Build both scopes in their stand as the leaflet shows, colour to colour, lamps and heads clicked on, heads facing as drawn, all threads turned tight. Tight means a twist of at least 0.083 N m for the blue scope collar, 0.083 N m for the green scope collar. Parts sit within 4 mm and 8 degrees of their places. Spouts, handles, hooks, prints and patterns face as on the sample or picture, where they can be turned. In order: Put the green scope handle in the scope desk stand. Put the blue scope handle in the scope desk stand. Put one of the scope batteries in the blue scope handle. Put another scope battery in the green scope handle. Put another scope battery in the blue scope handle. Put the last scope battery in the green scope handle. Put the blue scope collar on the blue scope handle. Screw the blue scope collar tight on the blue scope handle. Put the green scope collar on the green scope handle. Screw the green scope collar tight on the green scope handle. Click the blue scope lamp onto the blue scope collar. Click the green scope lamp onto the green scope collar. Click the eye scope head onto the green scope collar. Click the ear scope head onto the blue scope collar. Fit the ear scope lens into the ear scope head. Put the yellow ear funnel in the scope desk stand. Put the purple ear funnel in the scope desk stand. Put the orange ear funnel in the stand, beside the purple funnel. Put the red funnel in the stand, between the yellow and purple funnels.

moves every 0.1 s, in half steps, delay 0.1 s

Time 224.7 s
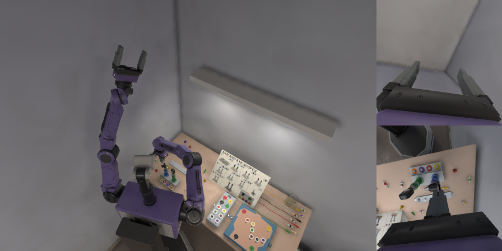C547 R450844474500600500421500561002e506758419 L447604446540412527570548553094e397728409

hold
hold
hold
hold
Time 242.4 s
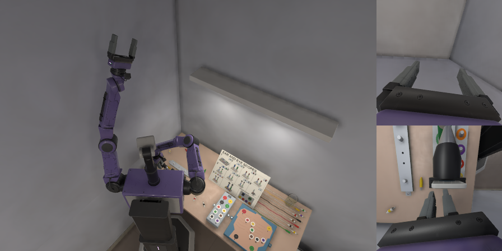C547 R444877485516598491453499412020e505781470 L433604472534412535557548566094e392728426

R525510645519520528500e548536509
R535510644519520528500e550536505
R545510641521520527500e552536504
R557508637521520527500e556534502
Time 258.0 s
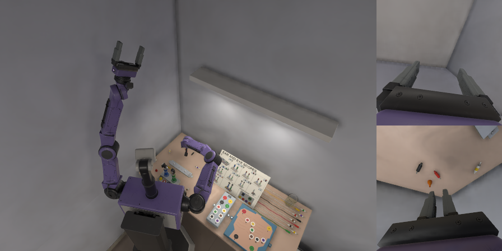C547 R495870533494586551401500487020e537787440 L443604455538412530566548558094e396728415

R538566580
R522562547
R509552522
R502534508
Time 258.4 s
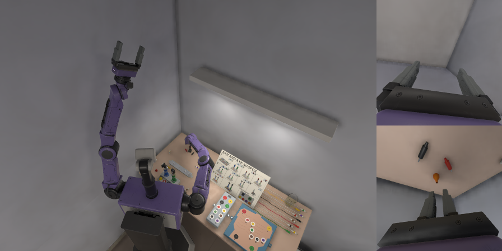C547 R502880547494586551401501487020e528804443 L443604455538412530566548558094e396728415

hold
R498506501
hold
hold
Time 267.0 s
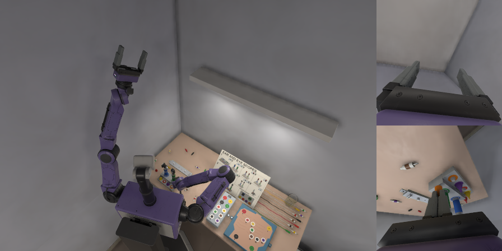C547 R475880448482585549407501464006e557787413 L447604445540412527570548553094e397728409

R451516488
R475516495501498502500
hold
hold
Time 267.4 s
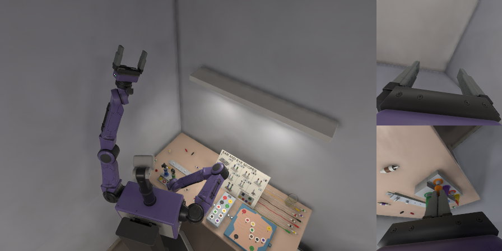C547 R466882446480585548407500462006e548790419 L447604445540412527570548553094e397728409

hold
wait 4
R502502499
R502506499499500498500
R500510500
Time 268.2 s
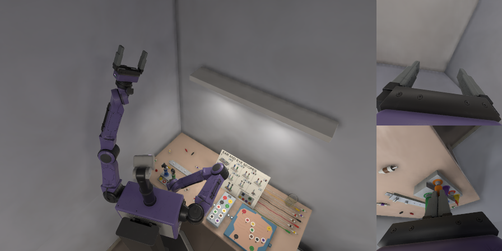C547 R466883446480585548408500462006e548791420 L447604445540412527570548553094e397728409

R500512500
R500512500
R500512500
R500514500
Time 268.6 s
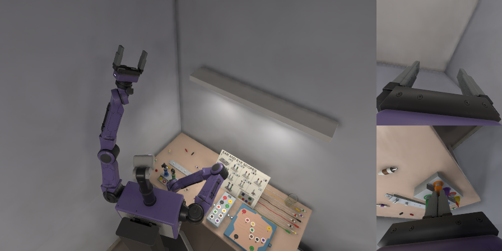C547 R466884446480586548408500462006e548792420 L447604445540412527570548553094e397728409

R500514500
R500512500
hold
hold
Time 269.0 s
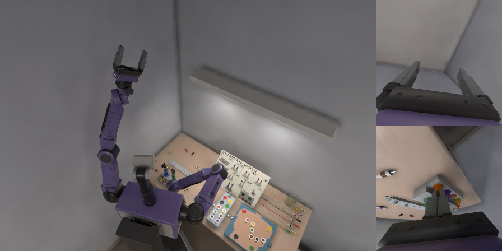C547 R466886446480586548408500462006e547793420 L447604445540412527570548553094e397728409

hold
R500500500500500500515
hold
hold
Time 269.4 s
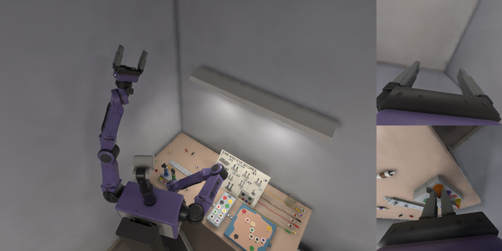C547 R466887446480586548408500462021e547794420 L447604445540412527570548553094e397728409

hold
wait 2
R496482500500502500500
R484464499497504499500
R455446501495512498500
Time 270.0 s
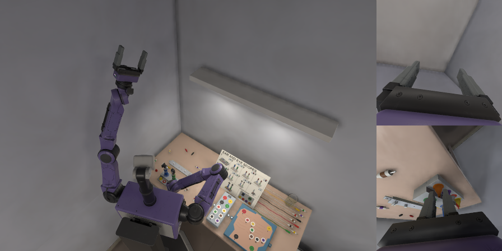C547 R466885446481586548407500462021e547793420 L447604445540412527570548553094e397728409

R426440501492520497500
R402440502489528497500
R392440505488532495500e382470537
R394440518486534496500
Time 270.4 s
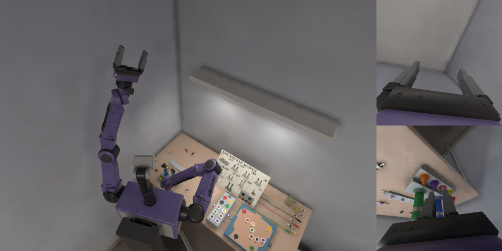C547 R454876447487588546404500473021e537787425 L447604445540412527570548553094e397728409

R403436531485536497500
R424434554484538499500
R444434575485538501500e437484504
R468438594485536501500e459494504
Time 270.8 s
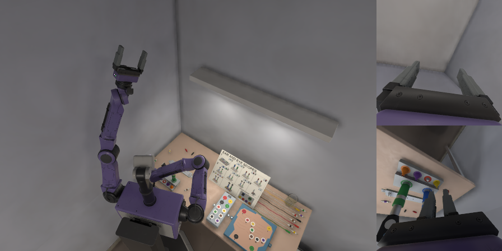C547 R439866453498592540400501494021e519783429 L447604445540412527570548553094e398728409

R486442602485534501500e470502502
R498448598488530502500e476502501
R501456588490524503500e476504501
R502466569492518502500e480504501
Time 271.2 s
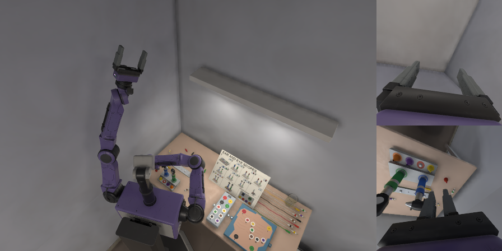C547 R437857469505595532401501513021e512782429 L447604446540412527570548553094e397728409

R502476551496514502500e482504500
R502486530498508501500
hold
hold
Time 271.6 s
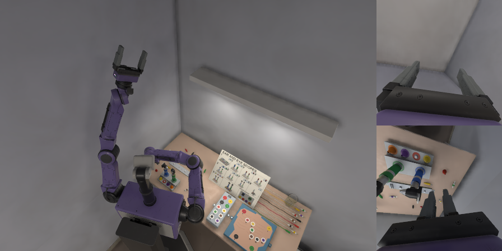C547 R437853477506596529402500520021e509783429 L447604445540412527570548553094e398728409

hold
hold
B504500504
B515500516
B525501528
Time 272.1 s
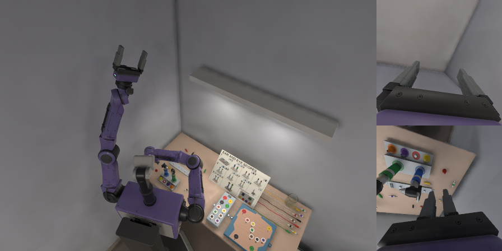C547 R437853477506595529402500520021e509783430 L447604445540412527570548553094e398728409

R499504507 B526501533
L497504520 B515501521
R497500499
R500492487
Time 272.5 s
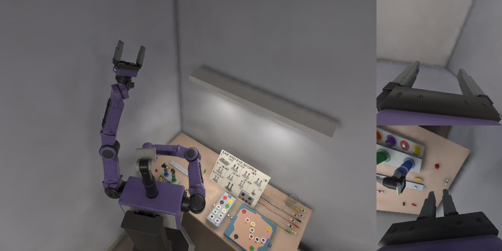C547 R430854487504596529401500513021e506783443 L443605459538413531566549558094e396728415

hold
hold
hold
hold
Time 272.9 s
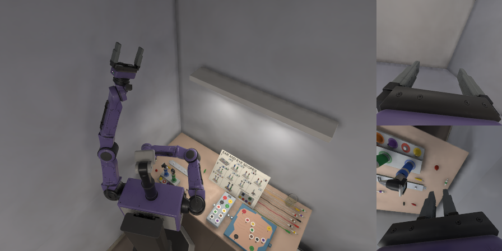C547 R430852484504595530401500513021e506782443 L443603452538412529566548558094e396728414

L496500502
hold
hold
hold
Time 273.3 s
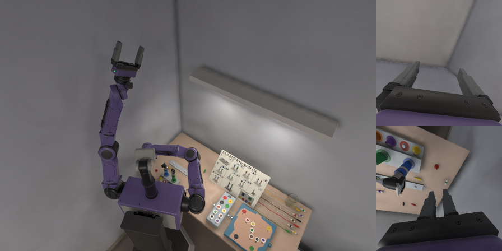C547 R430853485504596529401500513021e506783443 L443604455538412530566548558094e396728415

hold
hold
hold
R499516498
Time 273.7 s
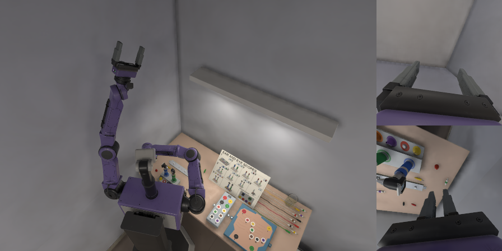C547 R431853485504596529401500513021e506783443 L443604455538412530566548558094e396728415

R499538498
R500570500e494536506
R500592500e490548507
R500606500e488558507
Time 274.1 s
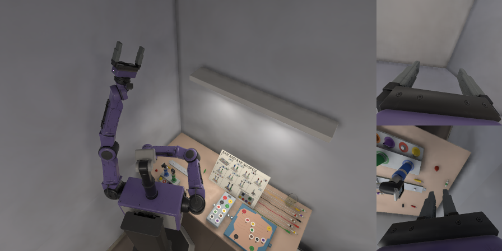C547 R430858485504595530401500513021e505785443 L443604454538412530566548558094e396728415

R500608500e487560505
R499600498e486556503
R499588498e487550500
R500568500e488540499
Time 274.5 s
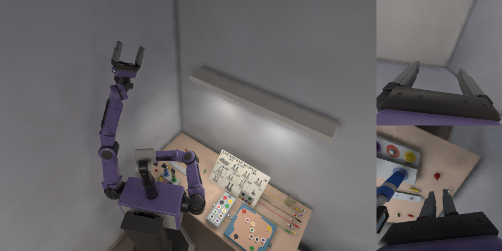C547 R430875485504596529401500513021e503794444 L443604454538412530566548558094e396728414

R499550498
R499528498
hold
R500504500
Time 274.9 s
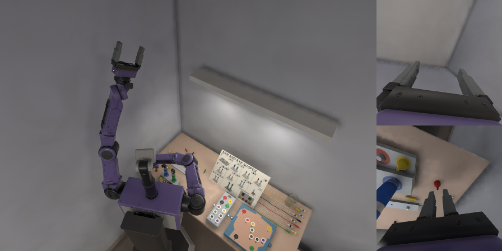C547 R430885485504596529401500513021e501800444 L443604455538412530566548558094e396728414

hold
hold
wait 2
R503518501
R504534500
